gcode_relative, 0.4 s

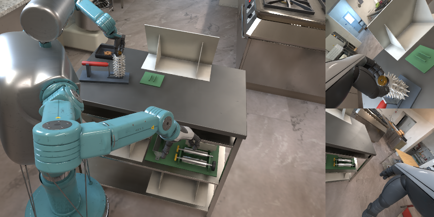R 386 -442 197, 0 0 -100, 100 0 0, 96, tips 15 -12 123, 21 106 124, 4 106 125. L 443 280 177, 0 -2 -100, -68 -73 1, 33, tips 15 -23 124, 24 -71 125, 6 -71 125. Base. Camera 2 -919 904, 40 64 -66, 88 -46 9

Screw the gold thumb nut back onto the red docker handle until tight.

T2 G91 G1 X0.6 Y0.0 Z0.1 A0.4 B-0.1 C49.0 S33.0
